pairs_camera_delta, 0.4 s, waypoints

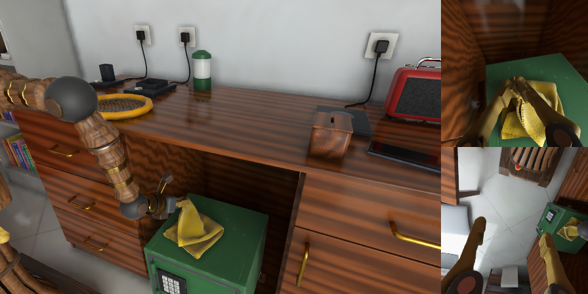R -349 153 307, -1 88 48, 37 -44 82, 100. L -126 184 817, 49 14 86, 87 2 -50, 4. Camera 1043, 1 -88 -48

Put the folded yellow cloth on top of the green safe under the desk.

R: position x=+0 y=+0 z=+0 rotation rx=+0.0 ry=+0.0 rz=-0.1 | L: position x=+43 y=-51 z=+38 rotation rx=+19.9 ry=+16.2 rz=-6.2 grip=-4
